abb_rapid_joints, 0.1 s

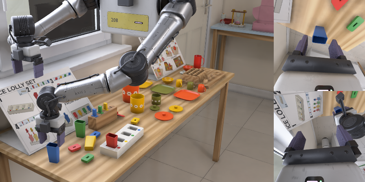R joints 52 32 -47 105 62 -115 54, 512 -188 336, 0 0 -100, 0 100 0, 94. L joints 56 -4 -80 49 56 -76 66, 555 -59 96, 0 0 -100, -21 98 0, 64. Torso joints 419. Base. Camera 1361 731 747, -82 -44 -38, -48 88 1
T_ROB_R: MoveAbsJ [52.4,32.4,-46.9,105.0,62.3,-115.2,54.2], vmax, fine, tool0;
T_ROB_R: g_MoveTo 94.0;
T_ROB_L: MoveAbsJ [55.8,-3.8,-80.4,49.2,56.3,-76.4,66.5], vmax, fine, tool0;
T_ROB_L: g_MoveTo 64.2;
Set_torso [418.9];
Set_base [0.0,0.0,0.0];

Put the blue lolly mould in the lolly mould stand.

T_ROB_L: MoveAbsJ [54.8,-5.0,-80.6,45.8,55.8,-74.6,65.0], vmax, fine, tool0;
T_ROB_L: g_MoveTo 54.2;
Set_base [-0.1,0.0,0.0];
